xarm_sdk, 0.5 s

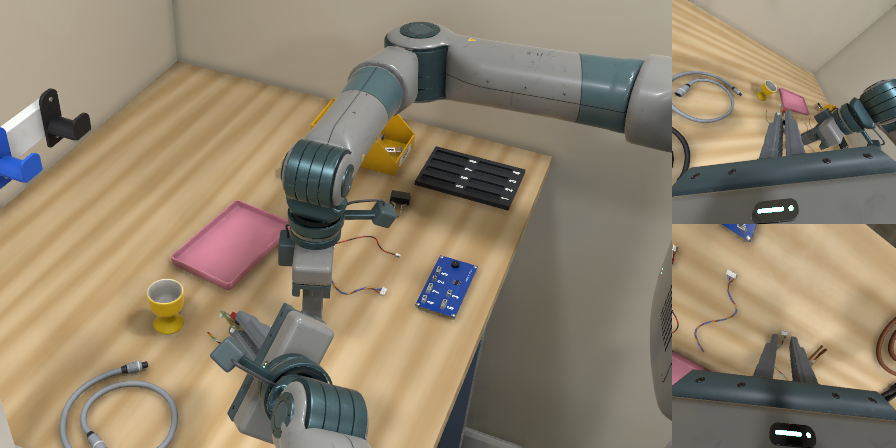R 553 -1 20, 0 0 -100, -21 98 0, 22. L 596 141 147, 54 -73 -41, -28 -62 73, 6. Camera 339 811 886, 18 -76 -63, -97 -26 4
right.set_servo_cartesian([552.7, -0.6, 19.8, 179.9, 0.2, -167.8])
right.set_gripper_position(146)
left.set_servo_cartesian([596.0, 141.4, 147.3, 119.5, -32.8, 19.7])
left.set_gripper_position(40)

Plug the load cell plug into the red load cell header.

right.set_servo_cartesian([553.2, -1.7, 11.1, 180.0, 0.0, -168.8])
left.set_servo_cartesian([596.1, 141.3, 147.4, 119.4, -32.8, 19.7])
left.set_gripper_position(0)
